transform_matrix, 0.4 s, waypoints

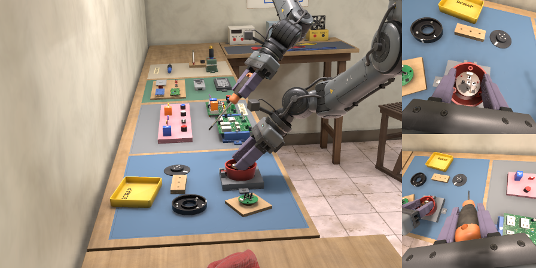R 313 -181 187, 67 23 -71, 32 -95 0, 33. L 347 23 56, 70 -2 -71, -2 -100 0, 50. Base. Camera 506 1176 544, -5 -94 -33, -100 7 -4
right matrix: 0.672 0.323 0.666 0.313 0.229 -0.947 0.227 -0.181 0.704 -0.001 -0.710 0.187; gripper: 0.033
left matrix: 0.709 -0.022 0.705 0.347 -0.013 -1.000 -0.018 0.023 0.705 0.004 -0.709 0.056; gripper: 0.050
base: 0.000 0.000 0.000

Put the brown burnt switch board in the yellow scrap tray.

right matrix: 0.672 0.323 0.667 0.313 0.229 -0.947 0.228 -0.181 0.705 -0.001 -0.710 0.188; gripper: 0.020
left matrix: 0.709 -0.022 0.705 0.347 -0.013 -1.000 -0.018 0.023 0.705 0.004 -0.709 0.060; gripper: 0.044
